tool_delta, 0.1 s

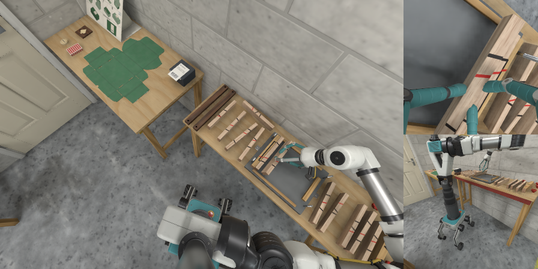R 369 873 227, -34 91 24, -64 -41 65, 25, tips 0 -12 199, 18 13 199, -18 13 200. Base. Head 20 69. Camera 1784, -1 93 37, 100 1 0

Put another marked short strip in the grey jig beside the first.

R499499511500500500485t500529488i491477493m509477494 B500500500
